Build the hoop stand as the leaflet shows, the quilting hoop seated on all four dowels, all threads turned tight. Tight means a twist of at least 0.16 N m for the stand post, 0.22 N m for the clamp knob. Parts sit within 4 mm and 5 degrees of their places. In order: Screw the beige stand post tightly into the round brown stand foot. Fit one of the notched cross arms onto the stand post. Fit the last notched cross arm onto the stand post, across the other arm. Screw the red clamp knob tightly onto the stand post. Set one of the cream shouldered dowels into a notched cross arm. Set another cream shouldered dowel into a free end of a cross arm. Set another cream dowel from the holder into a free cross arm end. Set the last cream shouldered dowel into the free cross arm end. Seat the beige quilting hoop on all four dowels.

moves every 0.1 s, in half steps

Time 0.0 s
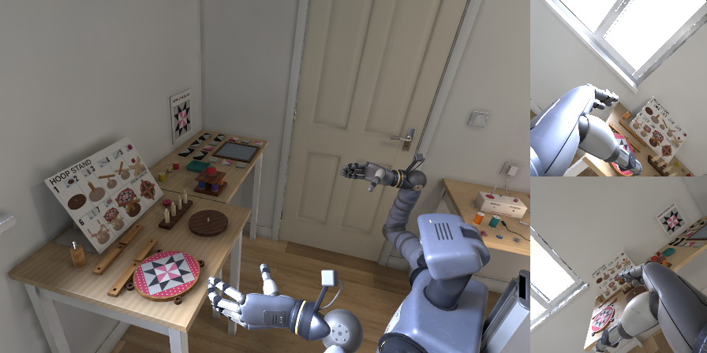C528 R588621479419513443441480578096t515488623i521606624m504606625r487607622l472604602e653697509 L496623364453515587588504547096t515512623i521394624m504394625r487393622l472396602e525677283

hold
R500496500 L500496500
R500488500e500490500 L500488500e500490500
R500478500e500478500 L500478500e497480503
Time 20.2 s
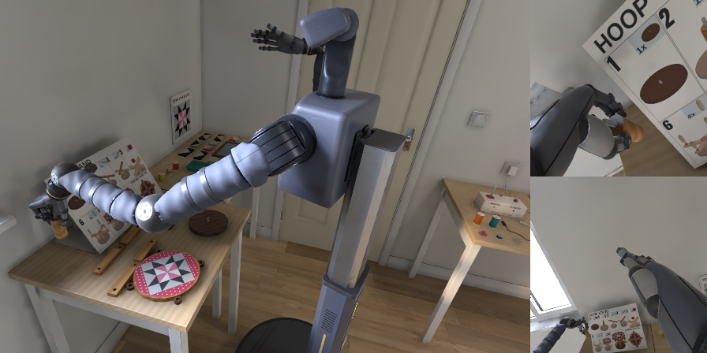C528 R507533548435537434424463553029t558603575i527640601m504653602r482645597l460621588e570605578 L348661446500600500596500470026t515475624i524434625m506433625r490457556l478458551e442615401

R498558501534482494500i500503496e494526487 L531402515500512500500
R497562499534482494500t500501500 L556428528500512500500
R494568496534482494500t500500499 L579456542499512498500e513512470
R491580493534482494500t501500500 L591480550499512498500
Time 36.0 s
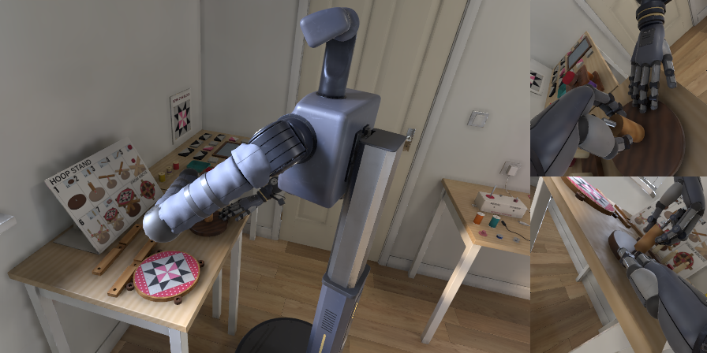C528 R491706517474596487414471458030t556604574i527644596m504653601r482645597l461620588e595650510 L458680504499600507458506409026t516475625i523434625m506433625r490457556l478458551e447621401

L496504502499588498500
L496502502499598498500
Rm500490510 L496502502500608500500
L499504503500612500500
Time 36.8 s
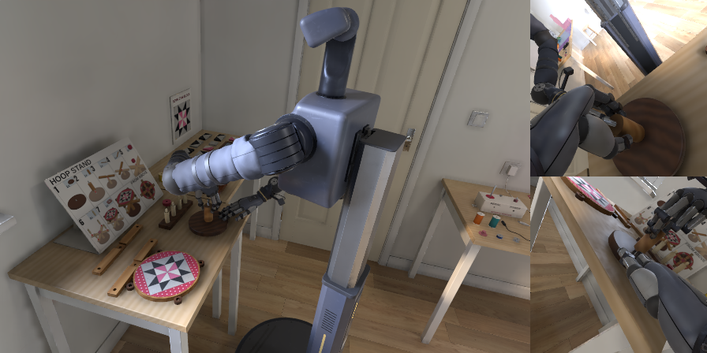C528 R491706517473596487414471458030t556604574i527644596m504653602r482645597l461620588e595650510 L457680504507600502404506528026t516475624i523434625m506433625r490457556l478458551e447612441

Rm500491510 L500502504498606501500t497484496e539470601
Rm500491509 L502502504498586501500
Rm500492508 L502502504498562501500
L502502504498532501500
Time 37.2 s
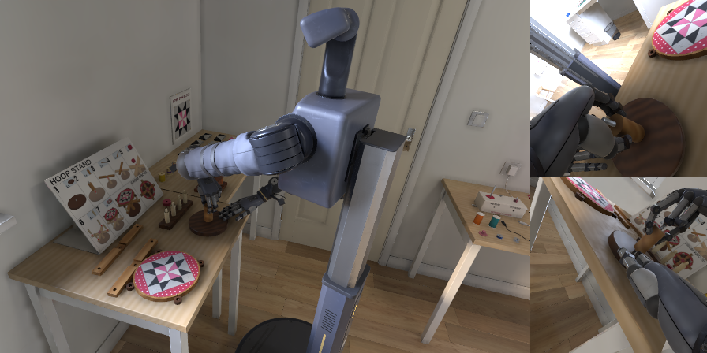C528 R491706517473595487414470458030t556604574i527644596m504653602r482645597l461620588e595650510 L457680504507600497441507580026t516475624i523434625m506433625r490457556l478458551e453608456

L502502504498512501500
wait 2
Lt499490498i499505499m500505499
Lt500498500i500501500m500501500
Lt500501500i500499500m500499500
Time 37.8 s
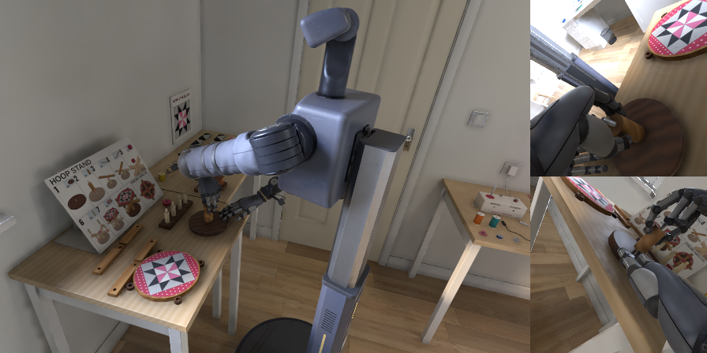C528 R491706517473596487414470458030t556604574i527644596m504653602r482645597l461620588e595650510 L457680504507600496442507582028t515476625i523433625m506432626r490457556l478458551e454607457

Lt500502500i500498500m500498500
Lt500503500i500497500m500497500
L500500500500500500500t500505500i500495500m500494500r500501501l500500501
Lt500508500i500490500m500491500r500502503l501502503
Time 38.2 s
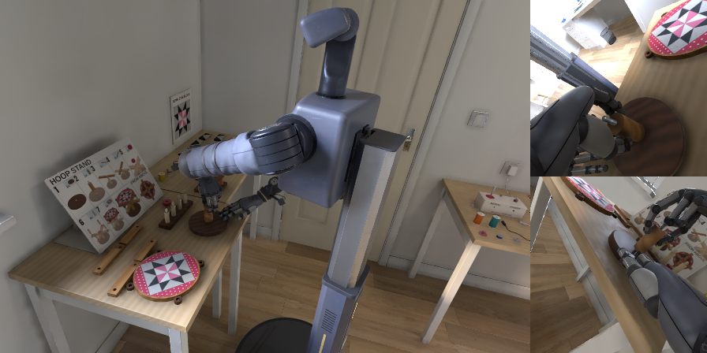C528 R491706517473596487414470458030t556604574i527644596m505653602r482645597l461620588e595650510 L457680504507600496443507582035t515479625i524429625m506428626r490457556l478458551e454607457

Li500492500r500503505l501503504
Rm500492508 Lr500501506l500501503
Lr500501504l500500502
Ll500500502
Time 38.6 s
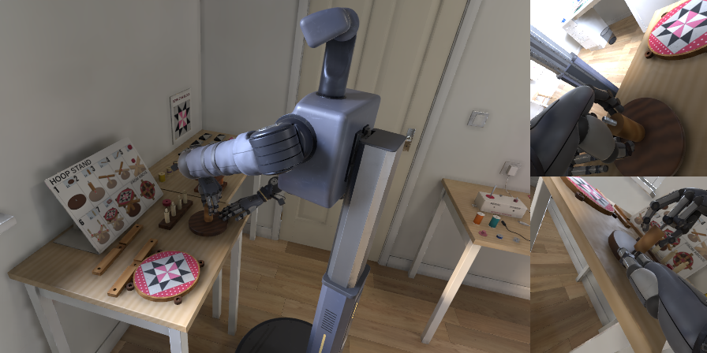C528 R491706517473596487414470458030t556604574i527644596m505653602r482645597l461620588e595650510 L457680504507600496443507582049t515485625i524421625m506421626r490459562l478460555e454607457

Rm500491508 Lr500500502
L500500500501502502500r500500502l501500502
L504494498506508508500r500500502
Rm500490509 L504490498507508512500r500500502l500500502
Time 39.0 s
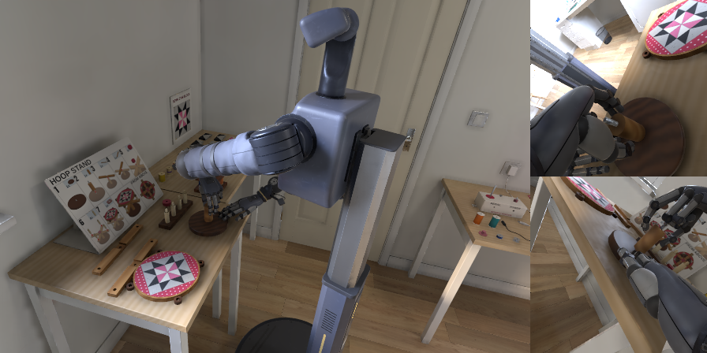C528 R491706517474596487414471458030t556604574i527644596m505653601r482645597l461620588e595650510 L458679504503600499445502584049t515485625i524421625m506421626r490460565l479460558e453607456

L502494499504500509500
L500498500502486504500l500500501
Rm500491509 L499500503500466500500
L499502503500444500500e486506473
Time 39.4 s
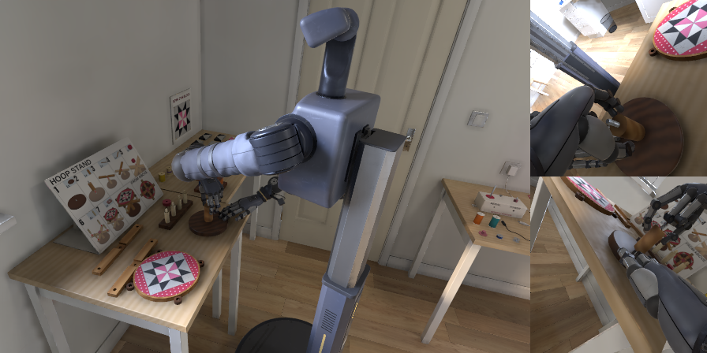C528 R491706517474596487414471458030t556604574i527644596m504653601r482645597l461620588e595650510 L458679504500600500432500573049t515485625i524421625m506421626r490460566l478460559e451607452

L500502500500420500500l501501501
L499500498502406499500
Rm499491510 L500500500502400499500
L498500501500398500500e475522408
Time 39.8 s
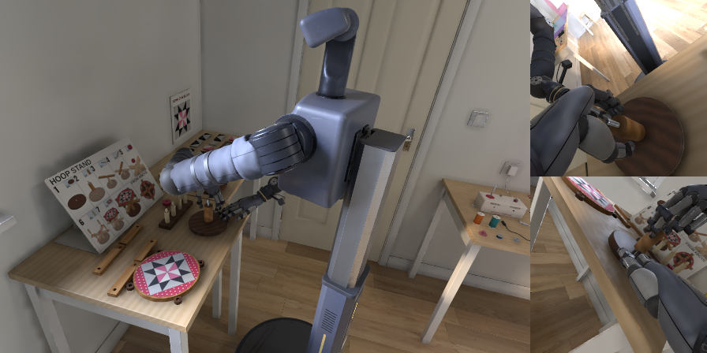C528 R491706517474596487414471458030t556604574i527644596m504653602r482645597l461620588e595650510 L458679504499600500401499514049t515485625i524421625m506421626r490460566l479461560e446612439

L498500501500396500500
Rm500492509 L498500501502396499500
L498500501502398499500
L500500500502398499500e497510408
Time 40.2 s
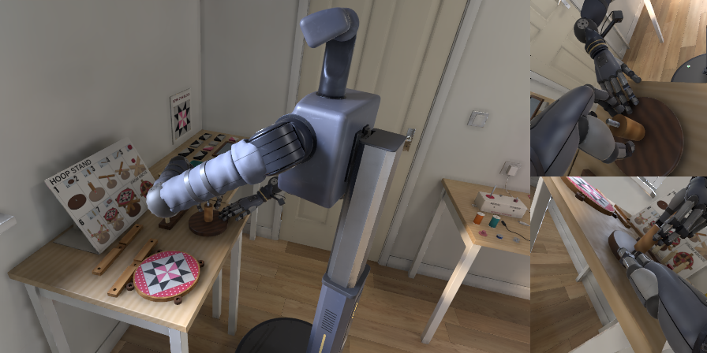C528 R491706517473596487414470458030t556604574i527644596m504654602r482645597l461620588e595650510 L457679504500600499418499442049t515485625i524421625m506421626r490460566l479461560e443616419

Rm500492508 L501500502502402499500
Rm500493508 L501500502502406499500e514518431
L500502500500408500500
Rm500492508 L498502501501408502500
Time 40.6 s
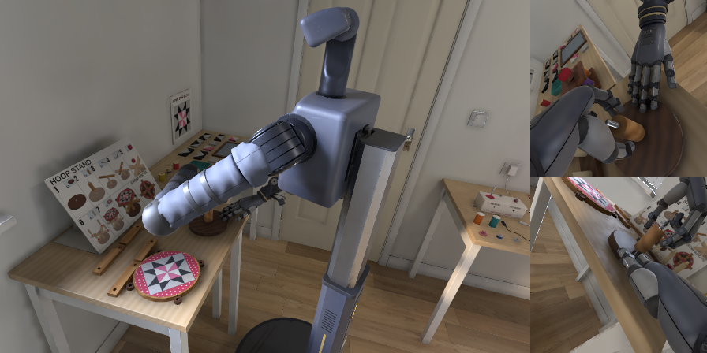C528 R491706517473596487414470458030t556604574i527644596m504654602r482645597l461621588e595650510 L457679504500600499474499403049t515485625i524421625m506421626r490460566l479461560e445619404

Rm500488511 L498500501501408502500e544550472
Rm500489511 L500500500500406500500
Rm500493507 L500500500500400500500
Rm500493507 L498502501501396502500
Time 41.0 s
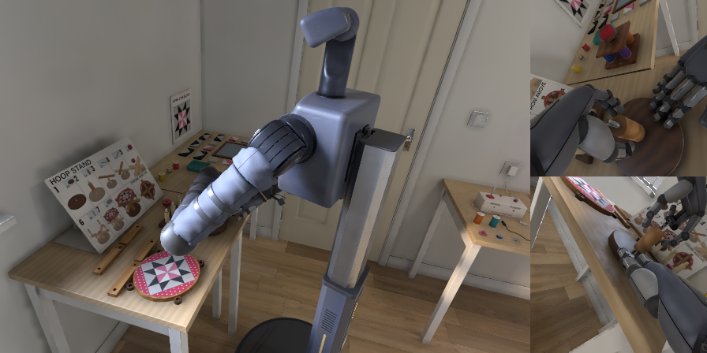C528 R491706517473595487414470458030t556604574i527644596m504653602r482645597l461621588e595650510 L457679504501600500542500409049t515485625i524421625m506421626r490460566l479461560e456631401

L498502501499396503500
L498502501498396501500
L500502500498396501500e575544577
L502502499498396501500t500499500i500501500m500502500
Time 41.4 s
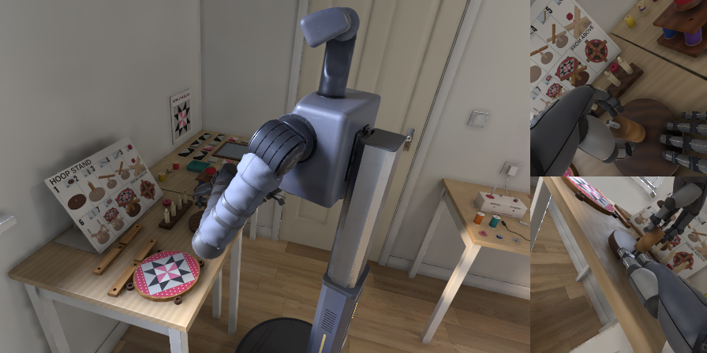C528 R491706517473596487414471458030t556604574i527644596m504654602r482645597l461621588e595650510 L457679504500600501593500463049t515485625i524421625m506421626r490460566l479461560e473643412

L502500499498408501500t500495500i500505500m500506500
L504502498497426499500
L502502499497450499500t500495500i500505500m500506500
L502502499497470499500t500495500i500505500m500506500
